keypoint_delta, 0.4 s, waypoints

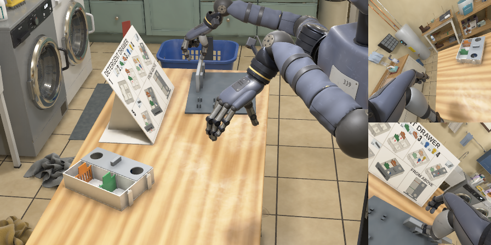R 9 881 1980, 0 100 -1, -99 0 16, 32, tips 15 23 124, 24 70 125, 6 71 125, -10 40 66, -22 39 59. L 90 707 1167, 0 100 0, 94 0 34, 96, tips 15 12 123, 21 -106 124, 4 -106 125, -13 -107 122, -28 -104 102. Base. Camera 1909, -2 51 86, 100 4 0

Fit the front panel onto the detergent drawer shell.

R516517562507500503497500499t500500500i500500500m500500500r500500500l500500499 L500499500 B500500500
